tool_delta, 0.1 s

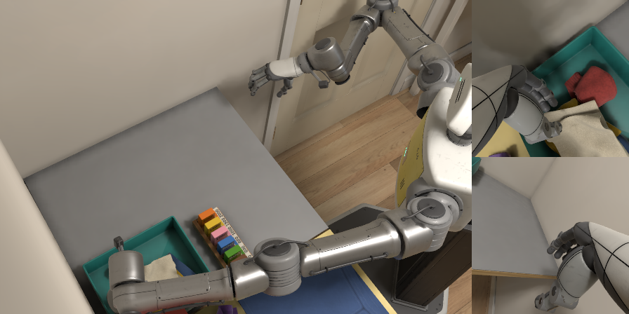R 178 1387 1094, -30 95 -2, -95 -31 -6, 75, tips 11 5 134, 25 96 136, 6 97 135, -11 97 131. L -165 1418 455, 45 84 30, 70 -54 46, 27, tips 15 -29 134, 25 -72 135, 6 -72 135, -11 -73 131. Base. Camera 1504, 5 85 52, 100 -6 0

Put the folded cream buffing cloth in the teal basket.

R500500500500500500499t500500500i500500500m500500500r500500500 L499500495504499500501t500501500i500499500m500499500r500499500 B500500500
